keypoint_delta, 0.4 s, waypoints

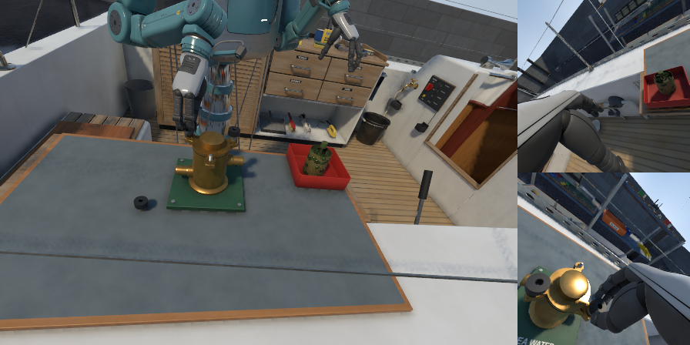R -102 285 491, 0 100 0, -22 0 -98, 21, tips 12 28 124, 24 63 125, 7 64 125. L 297 179 854, 0 100 0, -74 0 67, 96, tips 15 12 123, 21 -106 124, 4 -106 125. Base. Camera 464, 12 63 77, 98 -19 0

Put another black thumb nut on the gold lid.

R500501501483500506515500492t501496500i500504500m500504500 L500500500 B500500500
